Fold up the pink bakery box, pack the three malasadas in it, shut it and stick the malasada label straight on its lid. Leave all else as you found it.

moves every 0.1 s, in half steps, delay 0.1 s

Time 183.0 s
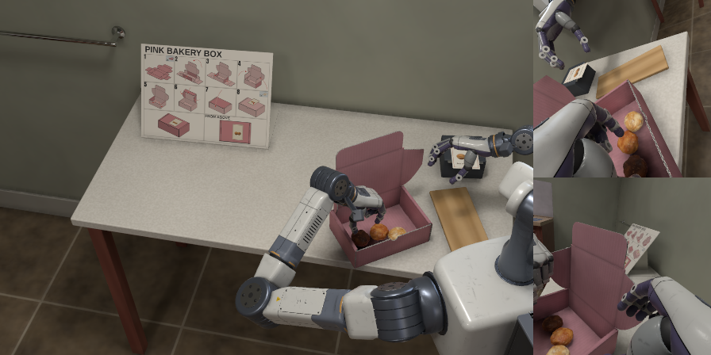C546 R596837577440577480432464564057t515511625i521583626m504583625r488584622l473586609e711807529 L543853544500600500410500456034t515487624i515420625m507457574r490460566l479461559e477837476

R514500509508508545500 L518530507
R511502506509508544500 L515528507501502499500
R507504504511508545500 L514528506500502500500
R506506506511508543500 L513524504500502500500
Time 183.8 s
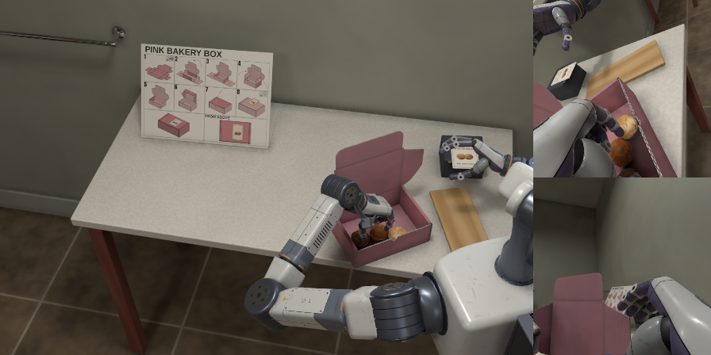C546 R600835580408538494467430563057t515511625i521583626m504583625r488584622l473586609e710842512 L549863547500600500409500459034t515487624i515420625m507457574r490460566l479461559e481842478

hold
hold
L500498500
L500498497
hold
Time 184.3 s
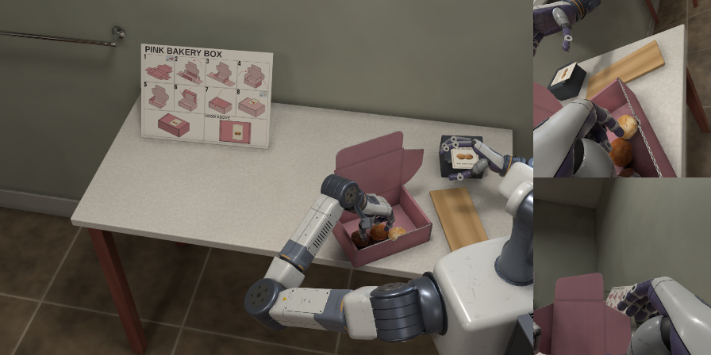C546 R599835580408538494467430563057t515511625i521583626m504583625r488584622l473586609e710843512 L549863547500600500409500459034t515487624i515420625m507457574r490460566l479461559e481842478

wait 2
Rt500499500i500502500m500499500
Rt500494501i499507501m500490497r500493498l500498500
Rt500486500i497515500m501471481r501473488l502482499
Rt500481499i495518498m502465462r502461468l505461485
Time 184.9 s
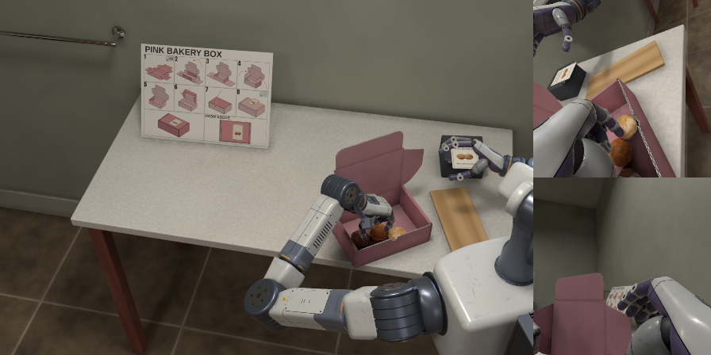C546 R599835580408538494467430563059t515509625i521586626m504580624r488582621l473585609e710843512 L549863546500600500409500459034t515487624i515420625m507457574r490460566l479461559e480842478

Rt500484498i495515497m502475459r502467455l506457461
Ri497508498r502485460l504475457
Rl501494469
Rm500500494l500501490
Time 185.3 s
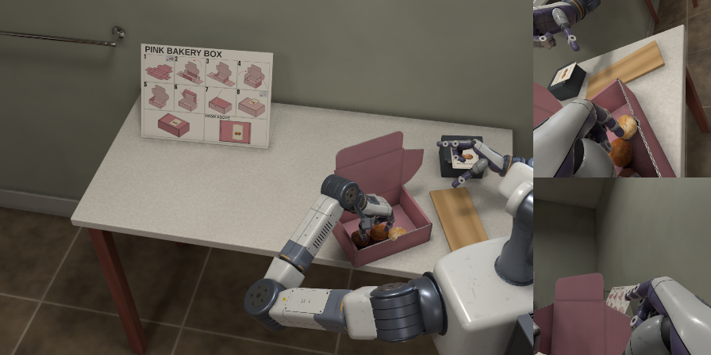C546 R599835580408538494467430563071t515489623i515606624m506544580r490540575l479537573e710843512 L549863546500600500409500459034t515487624i515420625m507457574r490460566l479461559e480842478

Rm500500496r500500498l501500498
R497494511503494506500t500511501i500489502l500501498 L500508500t500496500i500504500
R491484534505486514500l500501497e446538522 L500522500499500501500t501486499i501513499m500500498r500500498l500500499
R487480552508480520500t500514501i500487501e417550536 L500536500499502504500t501494500i501506500m499500500r500500499l501500500
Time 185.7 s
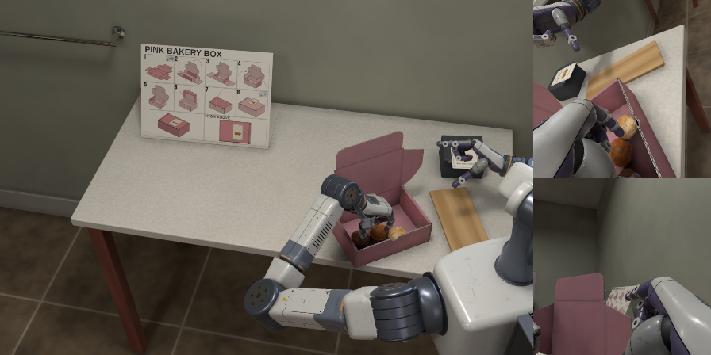C546 R599834580407536493467429562067t515491624i515602625m506544575r490540567l479538562e709844513 L549863546500600500409500459033t515486624i515421625m507457574r490460566l479461559e481842478

R484480555508478520500t500512500i500489500e408542540 L499538501t500502500i500497500r499500500
R485482548507480518500t500512500i500490500e410528540 L499536501500500503500m500500501r500500501l500500501
R487482541505482517500t500502500i500501500e415518538 L501532499
R488486534504482516500t500512499i500489499m500500498r500501498l500500499e425508537 L501530499500500503500
